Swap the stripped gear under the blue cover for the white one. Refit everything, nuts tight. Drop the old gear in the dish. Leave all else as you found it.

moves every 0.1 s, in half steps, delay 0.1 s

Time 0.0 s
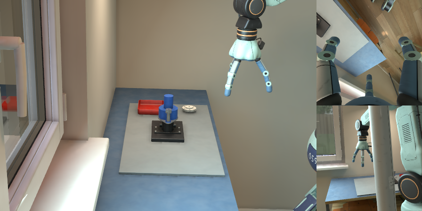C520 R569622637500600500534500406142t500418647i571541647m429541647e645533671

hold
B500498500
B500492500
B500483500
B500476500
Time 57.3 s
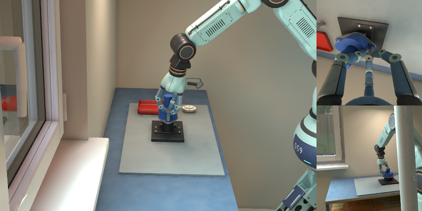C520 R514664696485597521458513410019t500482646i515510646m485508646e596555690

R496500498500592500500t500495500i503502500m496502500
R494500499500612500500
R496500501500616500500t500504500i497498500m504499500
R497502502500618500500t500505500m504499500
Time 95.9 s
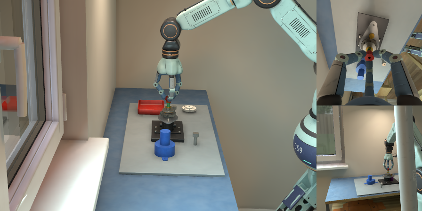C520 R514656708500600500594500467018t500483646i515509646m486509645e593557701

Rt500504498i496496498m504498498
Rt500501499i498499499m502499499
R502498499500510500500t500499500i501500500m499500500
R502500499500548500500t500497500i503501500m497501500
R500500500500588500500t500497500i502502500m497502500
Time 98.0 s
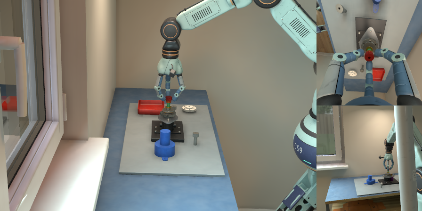C520 R514656708500600500420500560030t500477647i520512646m480511647e593557701

R500500500500612500500
R500500500500612500500
R500500500500612500500
R500500500500612500500
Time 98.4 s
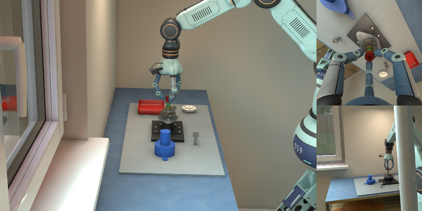C520 R514656708500600500492500600030t500477647i520512646m480511647e592558701

R500500500501610502500
R500500500501612502500
R500500500500612500500
R500500500500612500500t500506500i496498501m505497500
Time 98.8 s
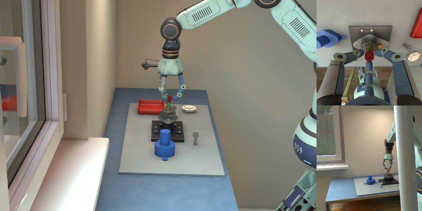C520 R514656708500600500559500581030t500477647i520512646m480511647e593557701

R500500500500612500500
R500500500500604500500t500506500i496497500m505497500
R500500500500566500500i495497500m504497500
R500500500500516500500t500504498i496497498m504497498
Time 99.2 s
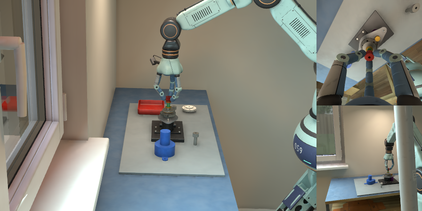C520 R514656708500600500599500516021t500482647i517510647m485509647e593557701

R500500500500456500500t500507497i492496496m507495496
R500500500500412500500t500509495i490495494m509493494
R500500500500392500500t500507496i492495495m508495495
R500498500500390500500t500508496i493493495m509495495
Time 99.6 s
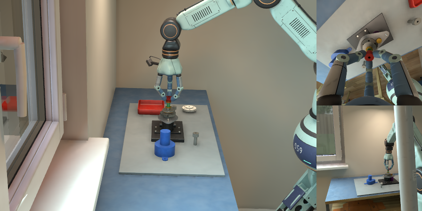C520 R514656708500600500585500553018t500483647i514510646m485508647e593558701

R500498500500388500500i492492495m510494494
R500498500500386500500t500509496m511494494
R500498500500388500500
R499498498500388500500
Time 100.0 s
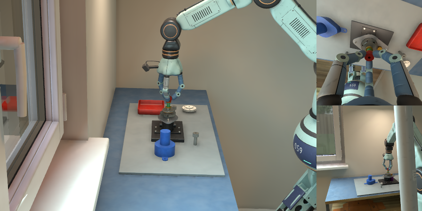C520 R514656708500600500507500600018t500483646i515510646m486508646e593557701

R499498498500390500500
R500498500500388500500
R500498500500388500500
R499498498499390498500
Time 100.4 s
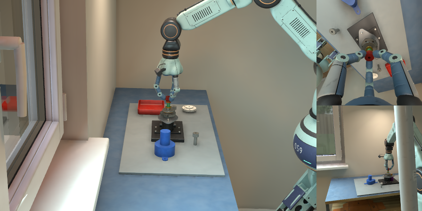C520 R514656708500600500431500572018t500483646i515510646m486508646e593557701

R499498498499390498500
R499498498500390500500
R500498500500388500500
R502498499500388500500
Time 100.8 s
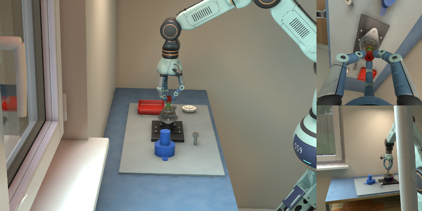C520 R514656708500600500400500509018t500483646i514510646m485508646e593558701

R501498497500388500500
R502498499500386500500
R500498500500390500500
R500498500502390499500i493491495
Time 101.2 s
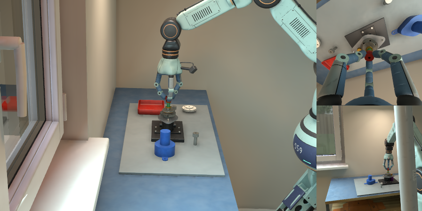C520 R514656708500600500434500425018t500483646i515509646m485508646e593557701

R502498499502388499500
R502498499500386500500
R500498500500388500500
R500498500500388500500
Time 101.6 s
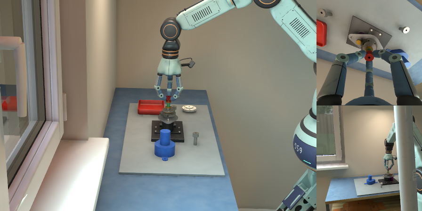C520 R514656708500600500511500401018t500483646i515509646m486508646e593557701

R500498500500388500500
R501498502500390500500
R501498502500390500500m509493495
R500498500500396500500
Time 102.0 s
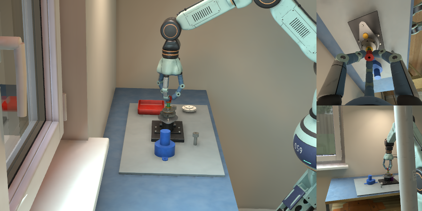C520 R514656708500600500574500433018t500483646i515509646m486509646e593557701

R500498500500434500500
hold
Rt500508497i493493497m508494496
R500498500500500500500t500506497i495494497m506495496
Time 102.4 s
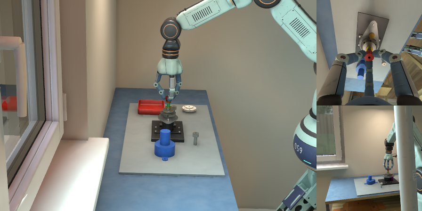C520 R514656708500600500594500467019t500483647i515509646m486508646e593557701

Rt500505498i496496498m505496498
Rt500502499i499499499m502499499
R500498500500510500500t500499500i501500500m499501500
R500498500500550500500t500497500i503501500m498501500
R500500500500594500500t500496500i503502500m496502500
R500500500500614500500
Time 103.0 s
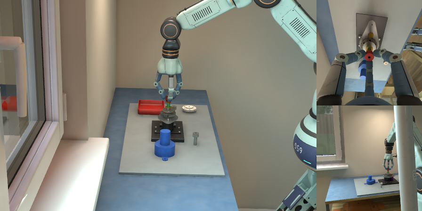C520 R514656708500600500583500444023t500480647i517510647m484510647e593557701

R500500500500616500500i501501500
R500500500500620500500t500499500i501500500
R500502500500618500500t500499500i501500500m499500500
R500502500500618500500
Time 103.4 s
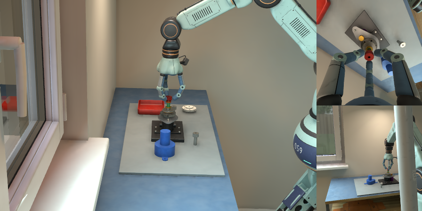C520 R514656708500600500521500402028t500478647i519511647m481511647e593557701

R500500500500618500500
R500500500500620500500
R500500500500618500500
R500500500500620500500
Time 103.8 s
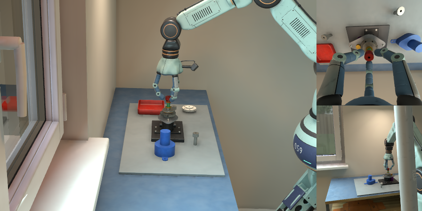C520 R514656708500600500438500422029t500477647i520511647m481511647e593557701

R500500500500620500500
R500500500500620500500
R500500500500618500500
R500500500499620503500
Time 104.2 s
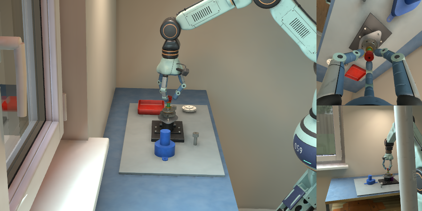C520 R514656708500600500400500499029t500477647i520511647m481511647e592558701

R500500500501618502500t500505500i495498500m504498500
R500498500500618500500
R500500500500612500500t500506500i495497500m504498500
R500500500500570500500t500505500i495497500m505497500
